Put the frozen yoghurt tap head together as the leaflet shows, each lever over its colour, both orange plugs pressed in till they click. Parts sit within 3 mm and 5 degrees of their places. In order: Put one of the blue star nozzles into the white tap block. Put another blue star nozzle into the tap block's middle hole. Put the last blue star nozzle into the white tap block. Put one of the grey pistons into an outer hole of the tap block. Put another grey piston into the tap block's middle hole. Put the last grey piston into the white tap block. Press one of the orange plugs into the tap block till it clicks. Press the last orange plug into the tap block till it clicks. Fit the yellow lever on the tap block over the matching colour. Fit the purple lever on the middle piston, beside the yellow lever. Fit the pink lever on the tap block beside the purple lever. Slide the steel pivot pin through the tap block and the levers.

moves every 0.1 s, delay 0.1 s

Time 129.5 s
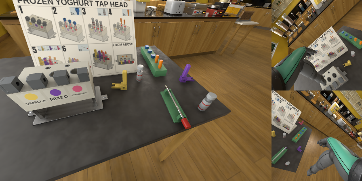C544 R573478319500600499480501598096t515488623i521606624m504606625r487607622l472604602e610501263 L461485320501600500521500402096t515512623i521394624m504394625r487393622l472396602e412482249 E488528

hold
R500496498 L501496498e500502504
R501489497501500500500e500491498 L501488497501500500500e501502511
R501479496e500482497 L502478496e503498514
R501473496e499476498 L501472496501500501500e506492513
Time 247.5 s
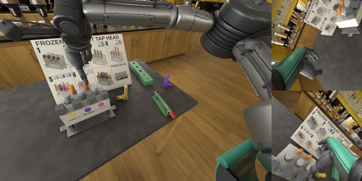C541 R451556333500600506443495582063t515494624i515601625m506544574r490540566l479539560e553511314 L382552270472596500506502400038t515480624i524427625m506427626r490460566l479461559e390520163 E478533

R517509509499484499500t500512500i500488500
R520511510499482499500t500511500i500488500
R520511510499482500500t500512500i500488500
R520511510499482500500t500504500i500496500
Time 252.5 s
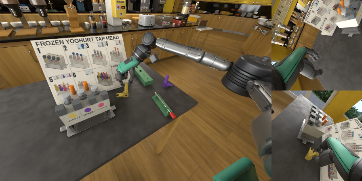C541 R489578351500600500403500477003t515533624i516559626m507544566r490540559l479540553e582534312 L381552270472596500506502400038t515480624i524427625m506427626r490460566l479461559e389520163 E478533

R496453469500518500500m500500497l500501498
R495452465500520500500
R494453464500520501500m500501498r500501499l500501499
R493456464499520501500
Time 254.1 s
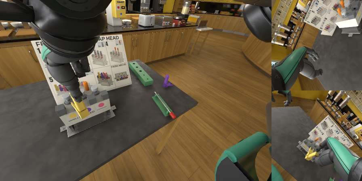C541 R461547292501600500435500576004t515533624i516559626m507545562r490543556l478542551e555496307 L381552270472596500506502400038t515480624i524427625m506427626r490460566l479461559e389520163 E478533

R482522495500511501500
R491511498500506501500
R497504499
hold
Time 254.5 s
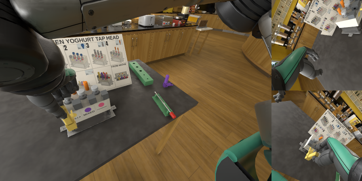C541 R455555290500600500446500584004t515533624i516559626m507545562r490543556l478542551e546495306 L382552270472596500506502400038t515480624i524427625m506427626r490460566l479461559e390520163 E478533

hold
hold
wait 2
R500500501502501500500t502511497i502487496
R500501503503502499500
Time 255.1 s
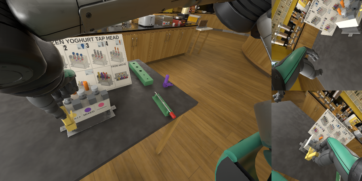C541 R455555290500600500446500584004t515533624i516559626m507545562r490543556l478542551e546495306 L381552270472596500506502400038t515480624i524427625m506427626r490460566l479461559e389520163 E478533

R499501504503502499500
R497501505
R496500505
R497500506
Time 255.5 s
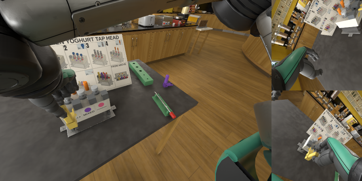C541 R454556292501600504448497585004t516533624i516558626m507545562r490543556l478542551e544494305 L381552270472596500506502400038t515480624i524427625m506427626r490460566l479461559e390520163 E478533

R497499507
R495499508
R492500512
R490500516
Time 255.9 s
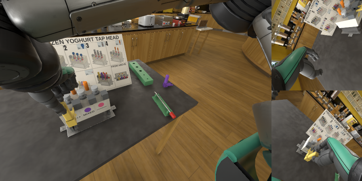C541 R452556294501600504448497585004t516533624i516559626m507545562r490543556l478542551e543496306 L381552270472596500506502400038t515480624i524427625m506427626r490460566l479461559e389520163 E478533

R489501518
R489502517e496502501
R490504516t497512496
R491505516
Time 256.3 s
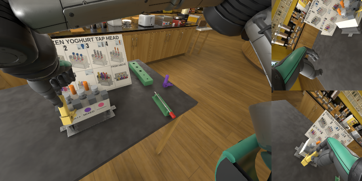C541 R448555301501600503448498585006t520530625i516558626m507545562r490543556l478542551e541497307 L381552271472596500506502400038t515480624i524427625m506427626r490460566l479461559e389520164 E478533

R492506516
R493508515
R495509511
Rt496520496
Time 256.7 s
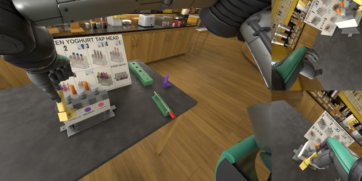C541 R445555305501600502448499586013t521524625i516558626m507545562r490543556l478542551e540498308 L381552271472596500506502400038t515480624i524427625m506427626r490460566l479461559e389520164 E478533

hold
hold
R501507502
R503506499
